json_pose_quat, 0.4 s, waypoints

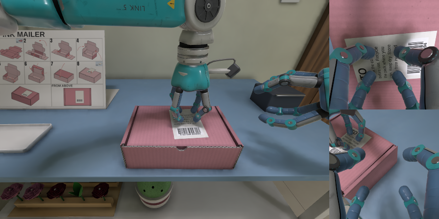R 424 -217 149, 62 63 -47, 19 -70 -69, 65, tips 0 -39 123, 39 0 123, 0 39 123, -39 0 123. L 456 -58 96, 2 -2 -100, -72 -70 0, 37, tips 0 26 123, 25 0 123, 0 -25 123, -25 0 123. Base. Head 0 32. Camera 166 0 288, 85 0 -53, 0 -100 0
{"right": {"position": [0.424, -0.217, 0.149], "rotation": [0.384, -0.857, 0.043, -0.341], "gripper": 0.065, "thumb": [0.000, -0.039, 0.123], "index": [0.039, 0.000, 0.123], "middle": [0.000, 0.039, 0.123], "ring": [-0.039, 0.000, 0.123]}, "left": {"position": [0.456, -0.058, 0.096], "rotation": [0.005, 0.921, -0.389, 0.013], "gripper": 0.037, "thumb": [0.000, 0.026, 0.123], "index": [0.025, 0.000, 0.123], "middle": [0.000, -0.025, 0.123], "ring": [-0.025, 0.000, 0.123]}, "base": [0.000, 0.000, 0.000], "head": [-0.001, 0.557]}

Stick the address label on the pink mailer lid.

{"right": {"position": [0.441, -0.257, 0.149], "rotation": [0.375, -0.847, 0.010, -0.377], "thumb": [0.000, -0.040, 0.123], "middle": [0.000, 0.040, 0.123], "ring": [-0.040, 0.000, 0.123]}, "left": {"position": [0.454, -0.057, 0.080], "gripper": 0.040, "thumb": [0.000, 0.027, 0.123], "index": [0.027, 0.000, 0.123], "middle": [0.000, -0.027, 0.123], "ring": [-0.027, 0.000, 0.123]}, "base": [0.000, 0.000, 0.001]}
